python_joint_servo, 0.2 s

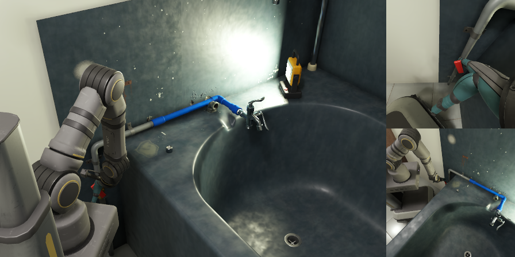R joints 21 46 8 131 98 22 -115, 338 52 438, -40 34 -85, 91 25 -33, 81, tips 13 -11 103, 26 123 78, 4 129 86. Torso joints 254. Camera -579 -432 1442, 80 13 -58, 17 -99 0
arm.servo_j([0.358, 0.797, 0.148, 2.287, 1.714, 0.389, -2.013])
arm.gripper.move(0.081)
arm.move_thumb(0.013, -0.011, 0.103)
arm.move_index(0.026, 0.123, 0.078)
arm.move_middle(0.004, 0.129, 0.086)
torso.move(0.254)

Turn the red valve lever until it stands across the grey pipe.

arm.servo_j([0.352, 0.837, 0.148, 2.270, 1.538, 0.431, -1.823])
arm.move_thumb(0.013, -0.010, 0.103)
arm.move_index(0.034, 0.109, 0.091)
arm.move_middle(0.004, 0.129, 0.085)
